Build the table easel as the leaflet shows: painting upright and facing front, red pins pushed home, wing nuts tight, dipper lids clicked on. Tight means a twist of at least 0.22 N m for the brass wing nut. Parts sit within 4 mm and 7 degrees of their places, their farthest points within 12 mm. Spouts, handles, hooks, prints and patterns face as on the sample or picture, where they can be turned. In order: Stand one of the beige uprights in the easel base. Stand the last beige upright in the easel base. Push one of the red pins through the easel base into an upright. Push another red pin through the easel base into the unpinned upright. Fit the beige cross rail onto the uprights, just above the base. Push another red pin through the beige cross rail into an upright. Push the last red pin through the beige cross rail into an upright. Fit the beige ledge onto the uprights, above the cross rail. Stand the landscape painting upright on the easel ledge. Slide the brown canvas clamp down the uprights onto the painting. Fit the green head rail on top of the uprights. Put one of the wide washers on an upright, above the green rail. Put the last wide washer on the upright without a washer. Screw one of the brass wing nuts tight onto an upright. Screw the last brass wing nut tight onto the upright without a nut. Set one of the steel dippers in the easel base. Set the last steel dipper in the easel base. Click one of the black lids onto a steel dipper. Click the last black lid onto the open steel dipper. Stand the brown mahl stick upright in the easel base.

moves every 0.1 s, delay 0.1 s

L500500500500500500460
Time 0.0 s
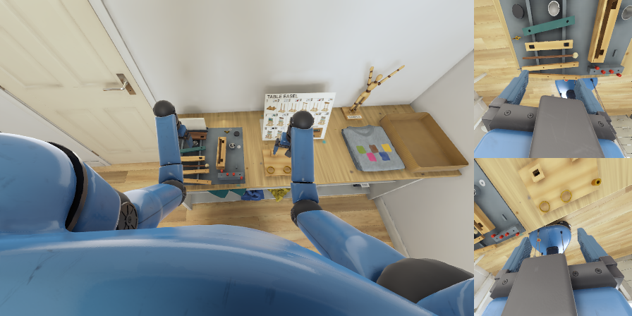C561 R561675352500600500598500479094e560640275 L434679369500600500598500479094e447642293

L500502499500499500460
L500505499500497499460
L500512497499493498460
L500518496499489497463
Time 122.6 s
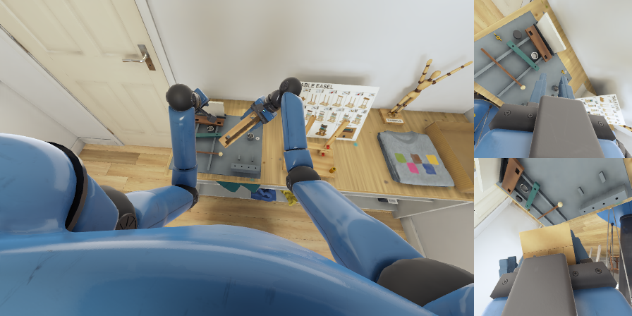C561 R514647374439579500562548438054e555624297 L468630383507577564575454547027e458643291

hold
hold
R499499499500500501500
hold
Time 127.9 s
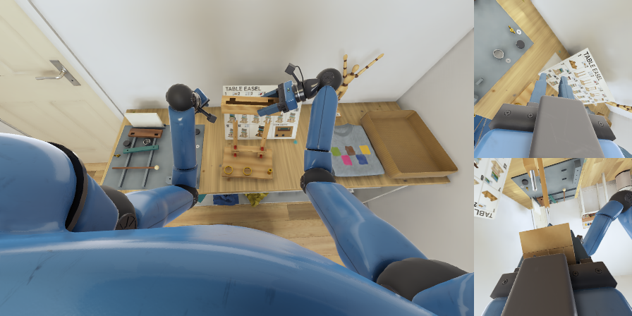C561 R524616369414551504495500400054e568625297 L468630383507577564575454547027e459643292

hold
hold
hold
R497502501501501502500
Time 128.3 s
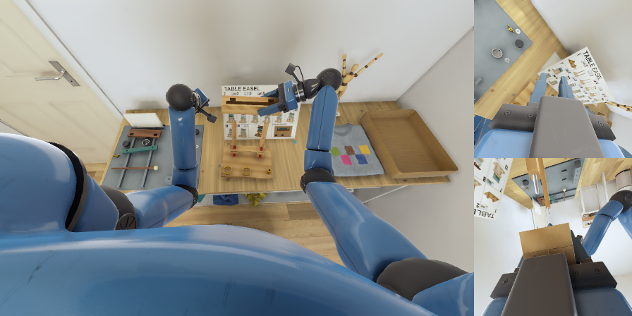C561 R524617369414550504495499400054e566625296 L468630383507577564575454547027e457643291

R497507503502503503500
R499517501
R501524498
R503519496500499499500
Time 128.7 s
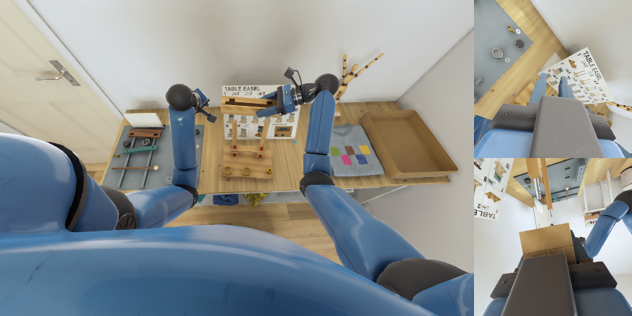C561 R523619370413548507492501400054e566627294 L468630383507577564575454547027e458643291

R504509495499497498500
R503503497
R501500499
hold
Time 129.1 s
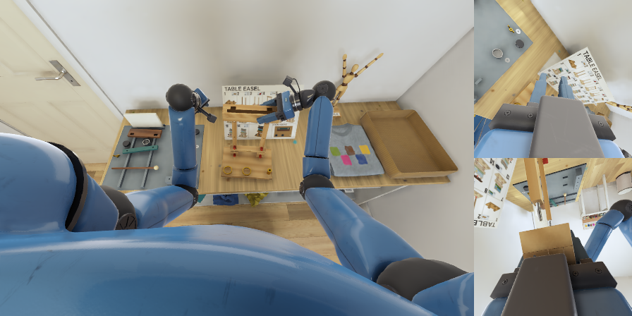C561 R524627368414550505495500400054e566628292 L468630383507577564575454547027e458643291

hold
R500503499
R500508500
R500512500500501500500
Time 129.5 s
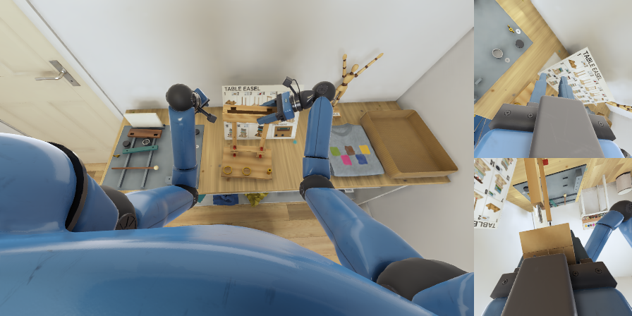C561 R524628368414550505495500400054e566629292 L468630383507577564575454547027e458643291

R501514500
R501514501
R501512501499500500500
R501510500
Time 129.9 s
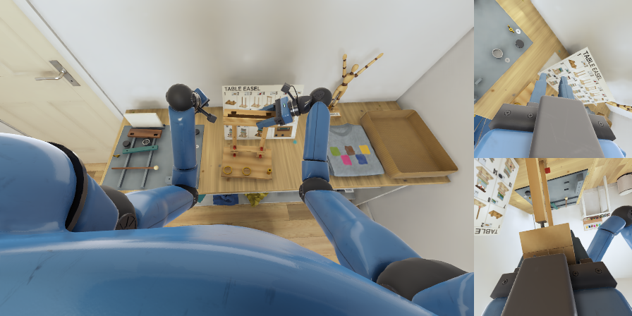C561 R525634369414551505494500400054e566630291 L468630383507577564575454547027e458643291

R500508499
R500506499
R500505500
hold
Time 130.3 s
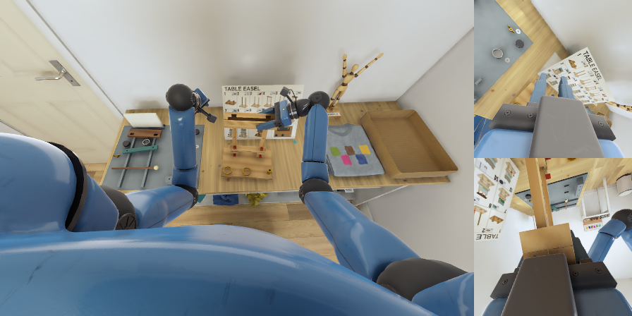C561 R525638369414551505494499400054e566631290 L468630383507577564575454547027e458643291

hold
hold
R500503499
R500509499
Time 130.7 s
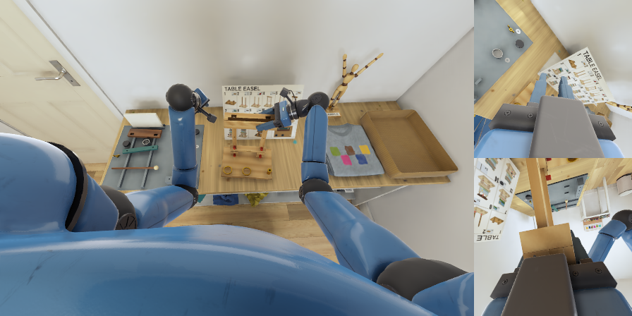C561 R525639369414551505494499400054e566631290 L468630383507577564575454547027e458643291

R500517499
R500524499
R500531499
R500535499
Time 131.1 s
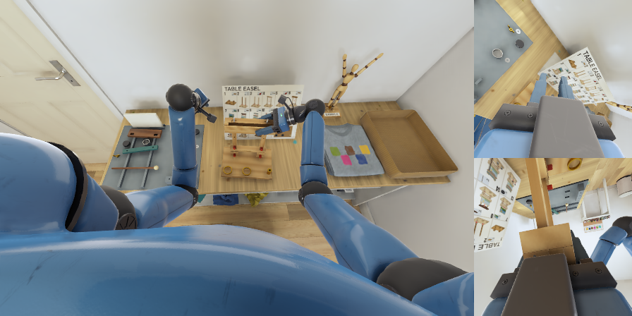C561 R525648369414551505494499400054e566632288 L468630383507577564575454547027e458643291

R500537499
R500537499
R501537499
R501536499
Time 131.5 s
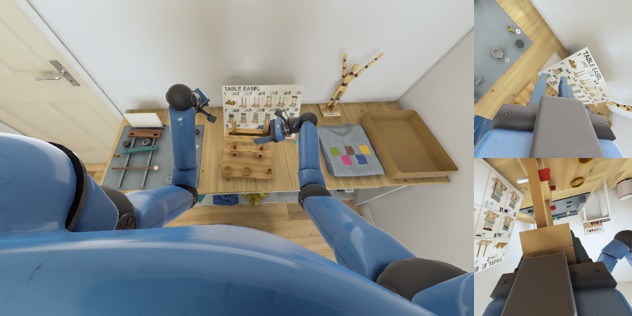C561 R525665368414551505494499400054e566633286 L468630383507577564575454547027e458643291

R500531500
R500524500
R500517499
R500511499
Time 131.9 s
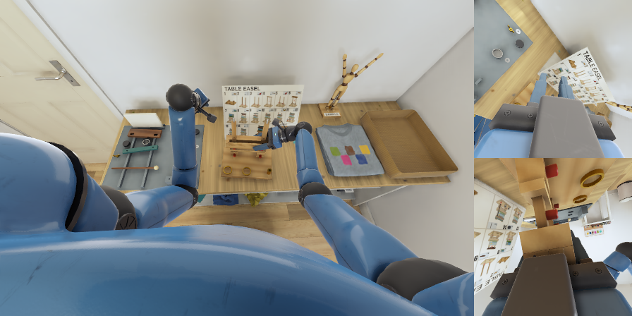C561 R525678368414551505494499400054e566632287 L468630383507577564575454547027e458643291

R500505499
hold
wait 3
R501499500
hold
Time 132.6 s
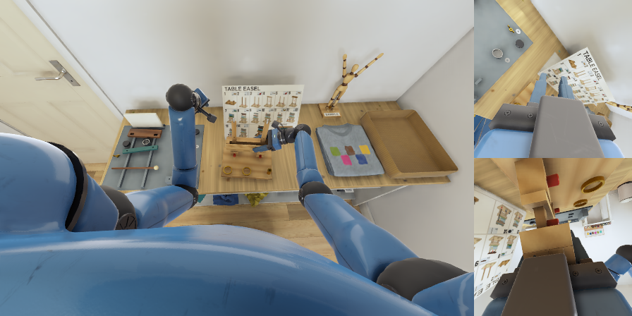C561 R525680368414551505494499400054e566632288 L468630383507577564575454547027e458643291

hold
hold
R500499499500500500512
hold
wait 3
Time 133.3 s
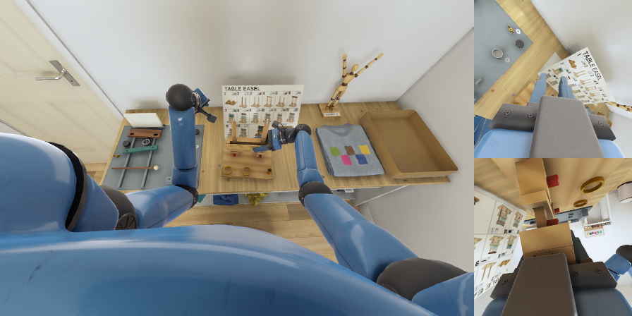C561 R525680368414551505494499400055e566632288 L468630383507577564575454547027e458643291

R500500500
R503498500
R508495500
R515491499
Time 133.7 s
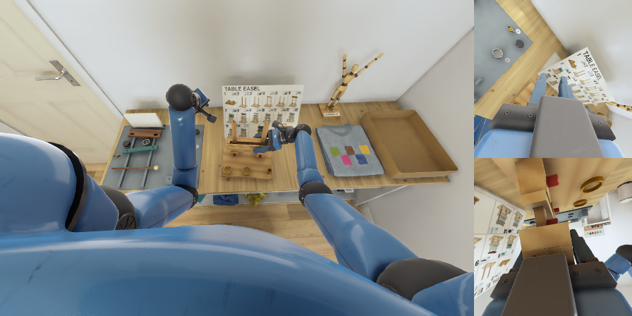C561 R525680368414551505494499400066e566632288 L468630383507577564575454547027e458643292

R524485498
R530481498
R531480498
R532480497
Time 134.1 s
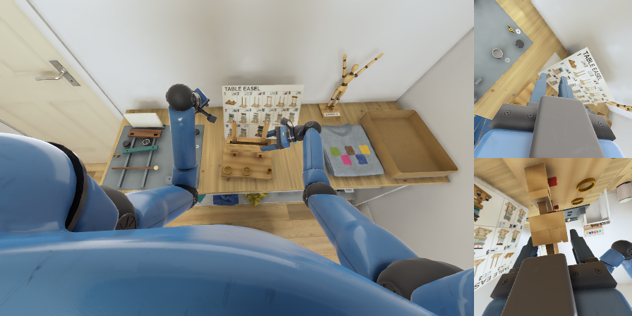C561 R535674368414551505494499400066e570632287 L468630383507577564575454547027e458643291

R534481495501500498500
R532491489501501494500
R525507480501502488500
R519517473502502484500
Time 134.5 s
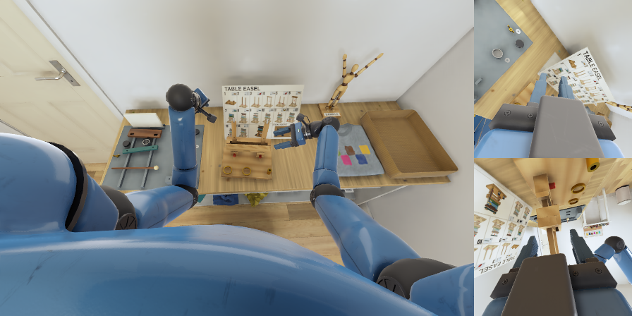C561 R549667365416554506493501400066e575633285 L468630383507577564575454547027e458643291

R516519470502503483500
R516517470502504483500
R518515469502504483500
R520512468502504483500
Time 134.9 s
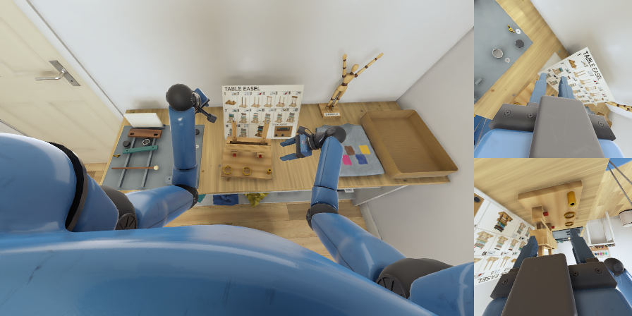C561 R558675353433573512489506401066e572642270 L468630383507577564575454547027e458643292

R521510467501504483500
R520508466501505483500
R518505464501505483500
R517503461501505483500
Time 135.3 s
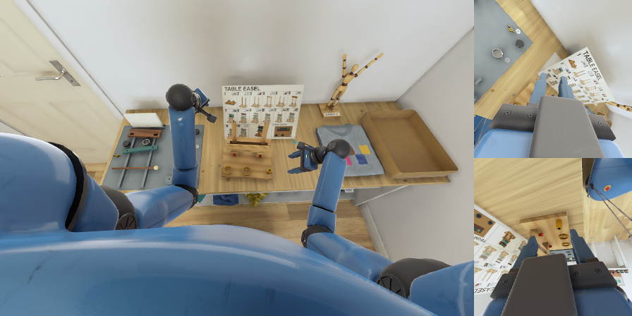C561 R567679338455588518484512402066e567648254 L468630383507577564575454547027e458643291

R516501460501505483500
R516499459500505483500
R516497457500506483500
R515495458500505484500
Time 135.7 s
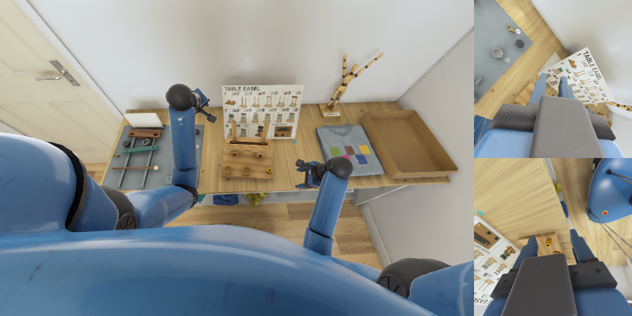C561 R574680320481596522480519404066e560650236 L468630383507577564575454547027e458643292

R513494462500504486500
R510495470500504489500
R507496480500503492500
R504498489500501495500
